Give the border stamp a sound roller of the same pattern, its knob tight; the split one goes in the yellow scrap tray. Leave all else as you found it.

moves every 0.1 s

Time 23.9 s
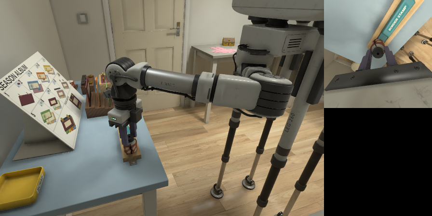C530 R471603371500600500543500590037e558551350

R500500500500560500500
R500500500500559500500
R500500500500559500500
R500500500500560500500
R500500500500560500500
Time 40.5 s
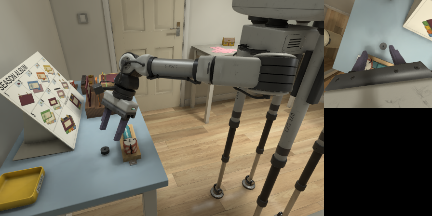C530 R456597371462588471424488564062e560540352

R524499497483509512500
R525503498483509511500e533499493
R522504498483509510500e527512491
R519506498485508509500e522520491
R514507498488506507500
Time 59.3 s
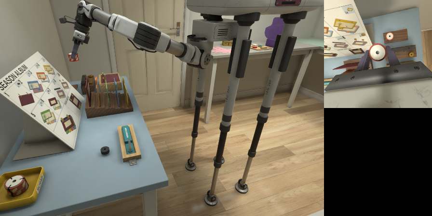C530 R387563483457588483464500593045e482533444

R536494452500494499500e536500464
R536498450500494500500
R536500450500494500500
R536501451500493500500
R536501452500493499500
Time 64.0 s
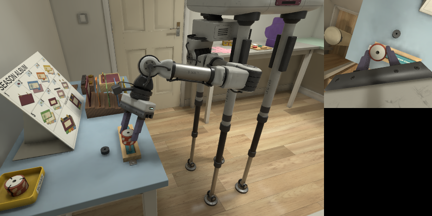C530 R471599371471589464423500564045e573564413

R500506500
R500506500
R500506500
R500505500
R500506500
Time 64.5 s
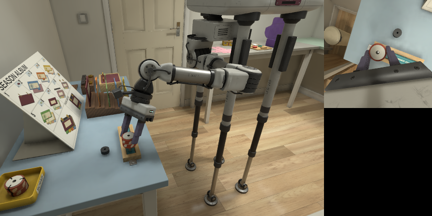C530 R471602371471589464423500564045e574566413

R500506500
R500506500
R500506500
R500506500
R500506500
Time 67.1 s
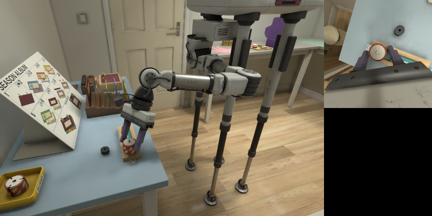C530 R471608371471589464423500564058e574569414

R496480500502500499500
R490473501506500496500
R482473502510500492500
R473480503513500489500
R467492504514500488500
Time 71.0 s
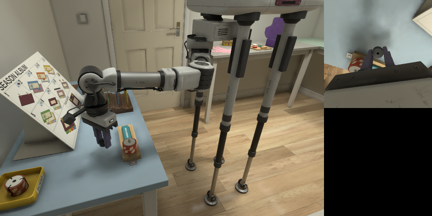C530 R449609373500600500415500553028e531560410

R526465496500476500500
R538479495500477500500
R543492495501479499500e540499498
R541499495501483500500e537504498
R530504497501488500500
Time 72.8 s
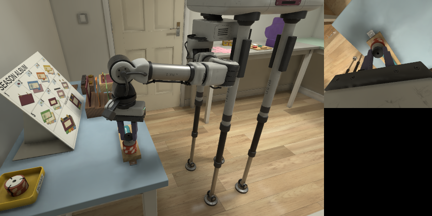C530 R471601371500600500400500509028e551558409

R500504500
R500506500
hold
R500501500
hold
hold
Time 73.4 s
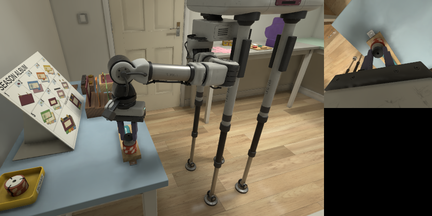C530 R471601371500600500400500508028e551558409

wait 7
R501501501
R500501501
R499501502
hold
R498500500
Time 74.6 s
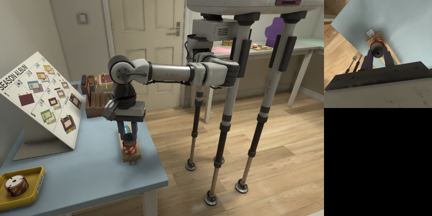C530 R471602372500600500400500509028e551558409

hold
R499500498
hold
R501500498
hold
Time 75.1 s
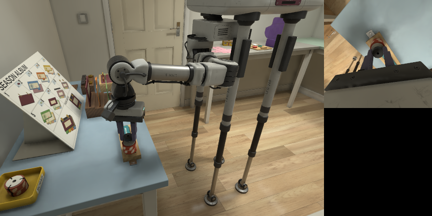C530 R471602371500600500400500509028e551558409

R502500499
R501502500
R500504501
R500505501
hold
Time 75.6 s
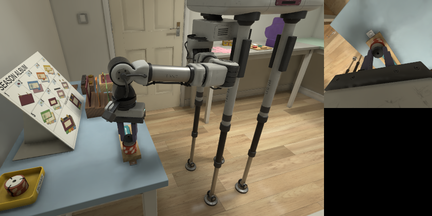C530 R471603371500600500400500508028e551559409

R500502500
hold
hold
R500502500500522500500
R500502500500544500500
R500502500500557500500
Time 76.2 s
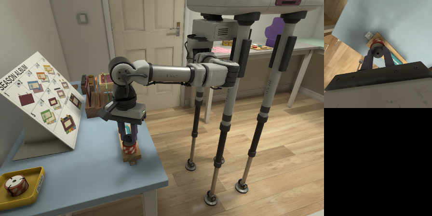C530 R471603371500600500406500535028e551559409

R500502500500559500500
R500502500500559500500
R500502500499559500500
R499502500499559500500
R499502500499559500500
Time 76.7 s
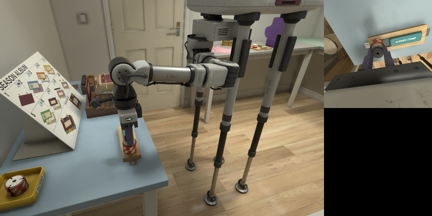C530 R471603371500600500478500598028e551559409

R499502500500559501500
R499502500500560501500
R499502500499560501500
R499502501499559501500
R499502501500559501500
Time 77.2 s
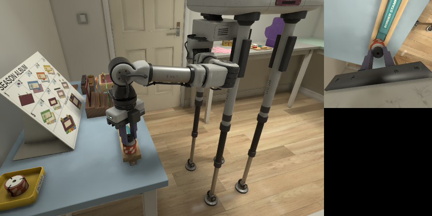C530 R472603371500600500571500571028e551560409

R499502501500559500500
R499502501500559500500
R499502501500559501500
R499502501500559501500e499506499
R499502500500559501500
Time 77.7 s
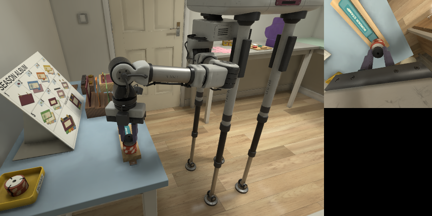C530 R471603371500600499598500479028e551560409

R499502500500559500500
R499502500500556500500
R500502501500537500500
R500502500500516501500
R500502500501504501500
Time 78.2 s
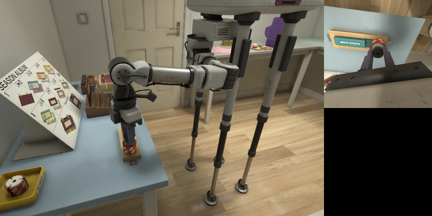C530 R471603371500600499560499420028e551561409

R500502500501501500500
hold
R500500500500500500500
hold
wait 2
R500500500500500500510
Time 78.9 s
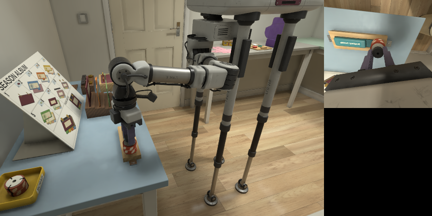C530 R471603371500600500559500419028e551561409

R500500500500500500509
hold
hold
hold
R500501500501485500500
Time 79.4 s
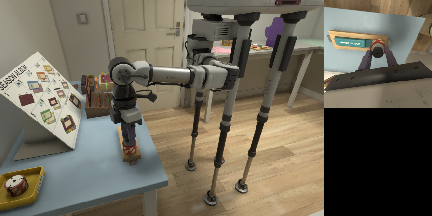C530 R471603371500600500559500419037e551561409

R500502500501463500500
R500502501500448500500
R500501501500444499500
R500500500500443499500
R499500500501443500500
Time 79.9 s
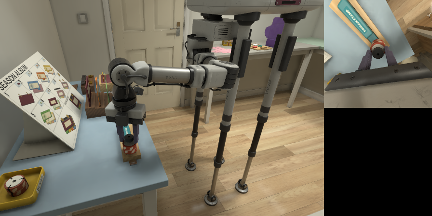C530 R471603371500600500600500495037e551560409

R500500500500443500500
R500500500500443500500e500501500
R500500500500443500500
R500500500501444500500
R500499500501444500500
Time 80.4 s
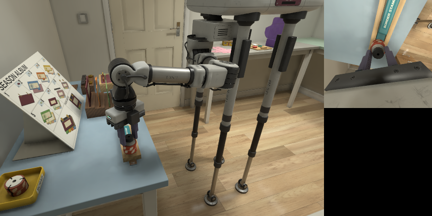C530 R471603371500600500568500574037e551560409

R500500500500443500500
R500500500500443500500
R500500500500443499500e500502500
R500500500501443499500
R500501500501443500500
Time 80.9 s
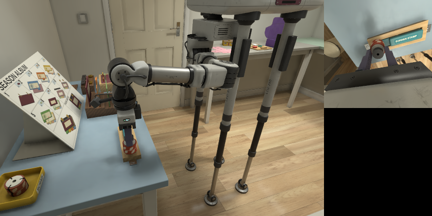C530 R471603371500600500477500597037e551560409

R500501500500443500500
R500500500500443500500
R500499501500444499500
R500500500500444499500
R500500500500443499500
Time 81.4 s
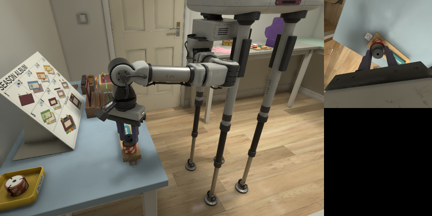C530 R471603371500600500404500526037e551558409

R500500500500443500500
R500500500500443500500
R500500500501443500500e500501500
R500500500501443500500
R500500500500443500500
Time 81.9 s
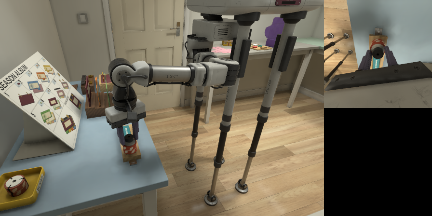C530 R471603371500600501424500434037e552558410

R500499500500443499500
R500500500500444499500
R500500500500459500500
R500500500500480500500
hold
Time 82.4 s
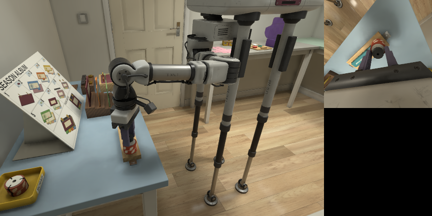C530 R471603371500600500481500402037e552556410

hold
hold
R500500500500500500463
hold
hold
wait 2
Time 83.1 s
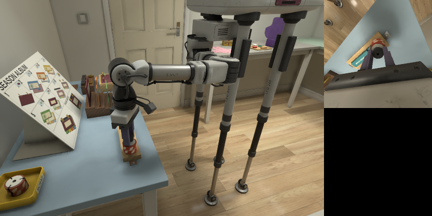C530 R471603371500600500481500402029e552556410

hold
R500500500500507500500
R500500500500526500500
R500500500500545501500
R500500500500555501500
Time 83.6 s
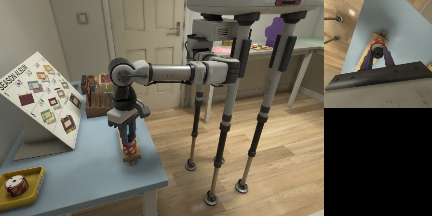C530 R471603371500600500443500418029e552556410

R500500500500557500500e498506499
R500500500500557500500
R500500500500557501500
R500500500500557501500
R500500500500557501500
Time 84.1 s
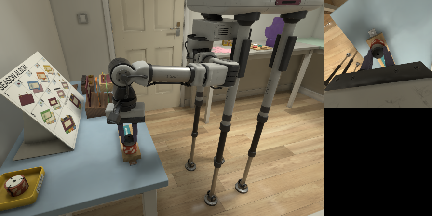C530 R471603371500600501400500491029e551558409

R499500500499557501500
R500500500500557501500
R500500500500557501500
R499500500500556501500
R499500500500556501500
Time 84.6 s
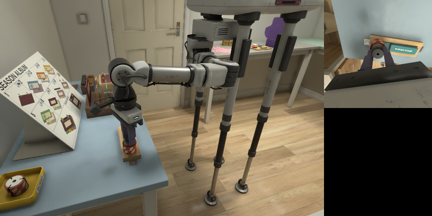C530 R471603371500600500444500583029e551559409

R499500500500557501500
R499500500500557501500
R500500500500557501500
R500500500500557501500
R500500500500557501500
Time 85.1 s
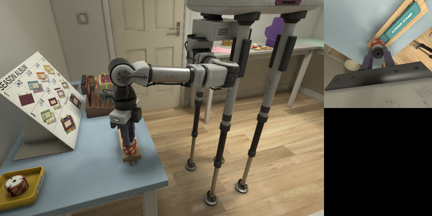C530 R471603371500600500538500593029e551559409

R499500500500557501500
R499500500500557501500
R499500500500557501500
R500500500500557501500
R500500500500557500500e500505500
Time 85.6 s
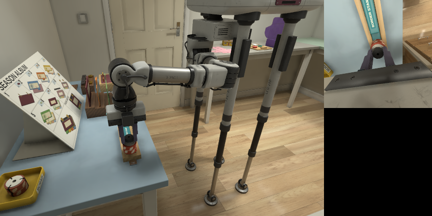C530 R471603371500600500598500521029e551560409

R500500500500557500500
R499500500500557501500
R500500500500557501500
R500500500500557501500
R500500500499550501500
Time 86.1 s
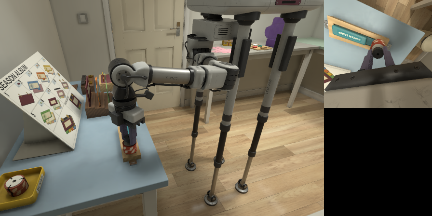C530 R471603371500600500572500431029e551561409

R500500500500531501500
R500500500500512500500
hold
hold
R500500500500500500510
R500500500500500501508
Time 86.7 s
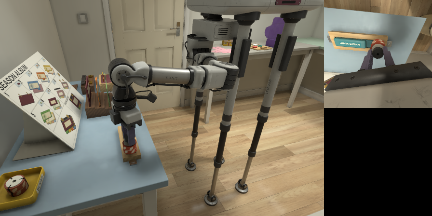C530 R471603371500600500558500419029e551561409

hold
hold
R499500500500499500500
R500500500500484500500
R500500500500463499500
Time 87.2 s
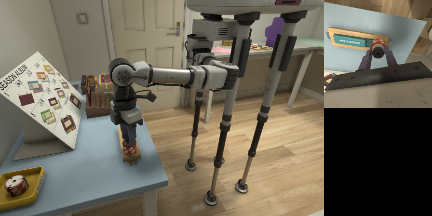C530 R471603371499600500569500427037e551561409

R500500500501448499500
R500500500501444500500
R500500500500443500500
R500500500500443500500e501503500
R499500500500444500500
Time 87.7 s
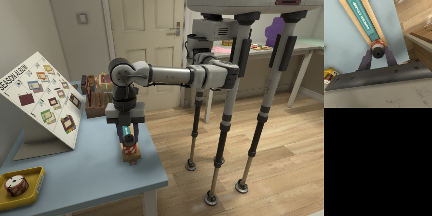C530 R471603371500600500599500515037e551560409

R500501500501444500500
R501500500501443499500
R500500500500443500500
R500500500500443500500
R500500500500443500500
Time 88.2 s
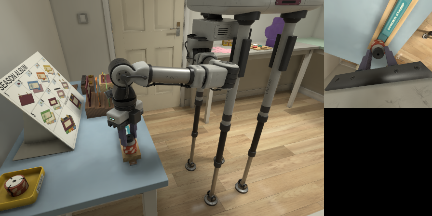C530 R471603371500600500543500590037e551560409

R500500500501443500500
R500500500501443500500
R500500500501443499500e498500500
R500500500500443499500
R500500501500444499500
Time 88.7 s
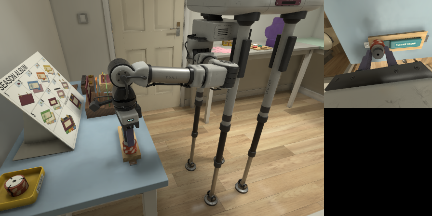C530 R471604371500600501458500591037e551560409

R500499500500444500500
R500500500500443500500
R500500500500443500500e501500500
R500500500501443499500
R500500500501443500500
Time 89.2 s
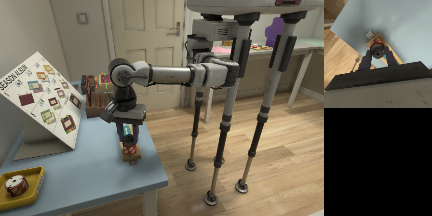C530 R471603371500600501400500507037e551559409

R500500500500443500500
R500500500500443500500
R500500500500444499500e499499500
R500500500501444499500
R500500500501443500500
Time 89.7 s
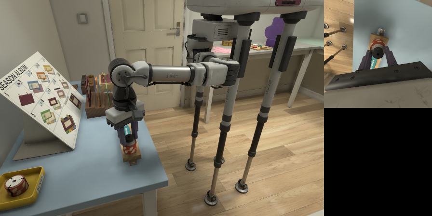C530 R471603371500600501438500421037e552558410

R500500500500443500500
R500500500500459499500
R500500500500480499500
hold
hold
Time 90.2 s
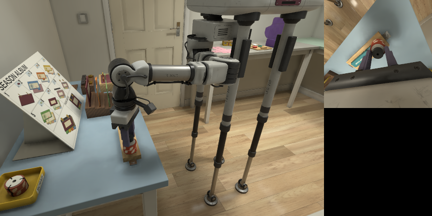C530 R471603371500600500481500402037e552556410

R500500500500500500463
hold
hold
hold
R500500500500501500500
R500500500500516501500
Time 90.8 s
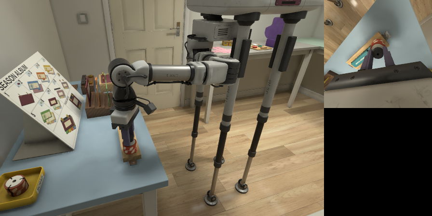C530 R471603371500600500481500402028e552556410

R500500500500537501500
R500500500500552500500
R500500500500556500500
R500500500500557501500
R500500500500557501500
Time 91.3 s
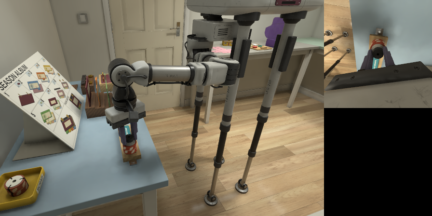C530 R471603371500600500422500437028e552557410

R500500500500557501500
R499500500500557500500
R499500500500557501500e498505499
R500500500500557501500
R500500500500557501500
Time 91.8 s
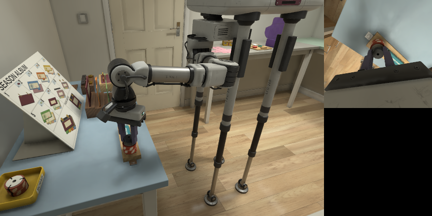C530 R471604371501600501404500530028e551559409

R500500500500557501500
R499500500500556501500
R500500500500556501500
R499500500500557501500
R500500500500557501500
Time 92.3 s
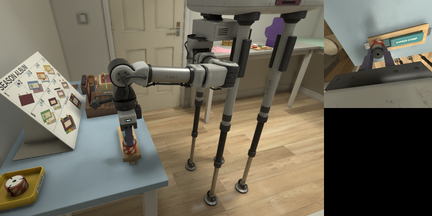C530 R471604371501600500480500598028e551559409

R500500500500557501500
R500500500500557501500
R500500500500557500500
R499500500500557500500
R500500500500557501500
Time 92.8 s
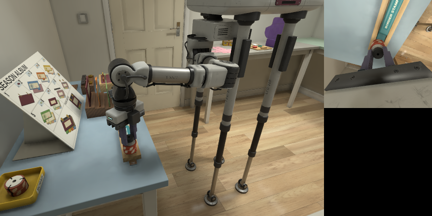C530 R471604371500600500570500571028e551560409

R500500500500557501500
R500500500500557501500
R499500500500557500500
R499500500500557500500e499505500
R500500500500557500500
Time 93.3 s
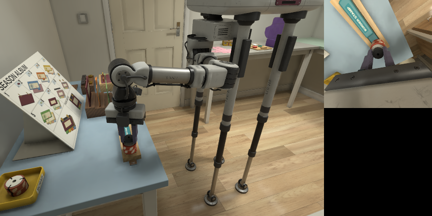C530 R471604371500600500598500482028e551560409

R500500500500557501500
R500500500500556501500
R500500500500541501500
R500500500500520500500
R500500500500505500500
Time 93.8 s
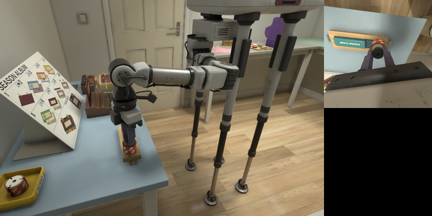C530 R471604371500600500559500419028e551561409

hold
hold
R500500500500500500510
R500500500500500500509
hold
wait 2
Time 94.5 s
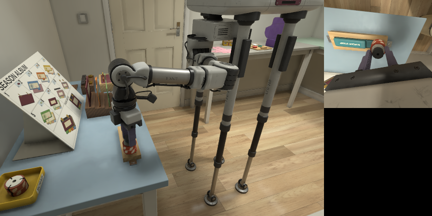C530 R471604371500600500559500419037e551561409

hold
R500500500500494500500
R500500500500474500500
R500500500500455500500
R500500500500445500500
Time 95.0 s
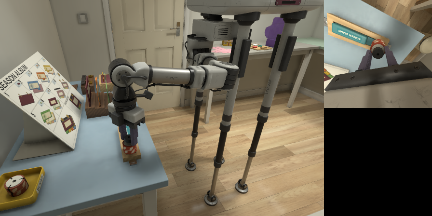C530 R471604371500600500581500441037e551561409

R500500500500443500500
R500500500501443500500
R500500500501443500500e500502500
R500500500501443500500
R499500501500444500500
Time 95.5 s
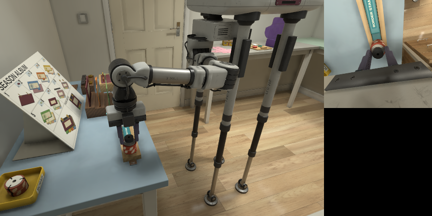C530 R471604371500600500590500543037e551561409

R500500500500444499500
R500500500500443499500
R500500500500443500500
R500500500500443500500e501503500
R500500500501443500500
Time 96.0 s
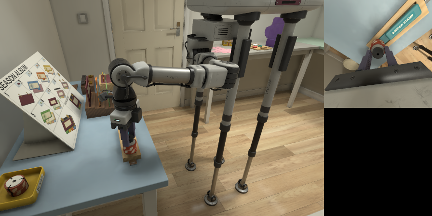C530 R471604371500600500515500599037e551560409

R500500500501443500500
R500500500500443500500
R500500500500443499500
R500500500500444499500
R500500500500444500500
